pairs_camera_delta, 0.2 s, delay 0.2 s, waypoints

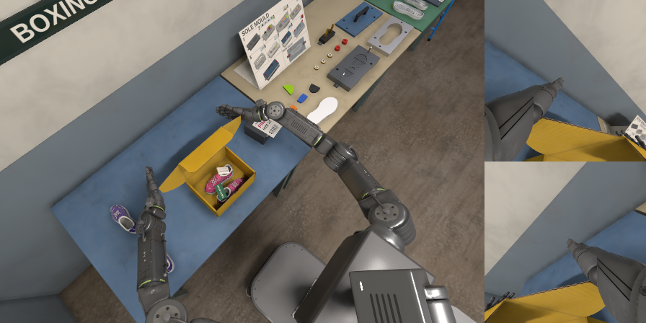R -68 -148 1006, -78 62 -9, -55 -60 58, 24, tips 47 87 63, 23 120 82, 4 127 88, -15 122 81, -34 104 70. L -265 44 922, 56 -68 48, 81 34 -47, 24, tips 46 -87 63, 22 -121 81, 4 -126 89, -15 -121 82, -33 -103 72. Base. Camera 1084, 1 -39 -92

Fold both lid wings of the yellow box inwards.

R: position x=+17 y=+50 z=-27 rotation rx=-0.1 ry=-0.1 rz=-0.1 grip=+1 thumb thumb_x=-1 thumb_y=+1 thumb_z=+0 index index_x=-1 index_y=-1 index_z=+0 middle middle_x=+0 middle_y=+2 middle_z=-3 ring ring_x=+0 ring_y=+1 ring_z=-1 little little_x=+0 little_y=+0 little_z=+0 | L: position x=+59 y=+12 z=-9 rotation rx=+0.0 ry=-0.1 rz=+0.3 grip=+1 thumb thumb_x=+0 thumb_y=+0 thumb_z=-1 index index_x=+0 index_y=+0 index_z=+0 middle middle_x=+0 middle_y=-3 middle_z=-4 ring ring_x=+0 ring_y=+0 ring_z=+0 little little_x=+0 little_y=+0 little_z=+0 | base forward=+0 left=+0 turn_left=+0.0
